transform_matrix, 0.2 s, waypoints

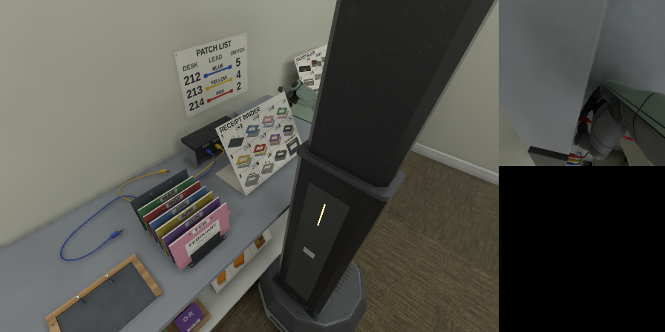R 163 583 874, -92 39 -9, 3 -15 -99, 2, tips 19 42 128, 24 71 131, 8 54 76, -13 51 67. Base. Camera -643 -153 1552, 52 52 -67, 71 -71 0
matrix: 0.399 0.031 -0.917 0.163 0.908 -0.153 0.390 0.583 -0.128 -0.988 -0.089 0.874; gripper: 0.002; thumb: 0.019 0.042 0.128; index: 0.024 0.071 0.131; middle: 0.008 0.054 0.076; ring: -0.013 0.051 0.067
base: 0.000 0.000 0.000

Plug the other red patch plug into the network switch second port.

matrix: 0.399 0.030 -0.917 0.165 0.908 -0.153 0.390 0.572 -0.129 -0.988 -0.088 0.874; gripper: 0.007; thumb: 0.020 0.037 0.128; index: 0.023 0.077 0.131; middle: 0.008 0.054 0.077; ring: -0.013 0.051 0.068
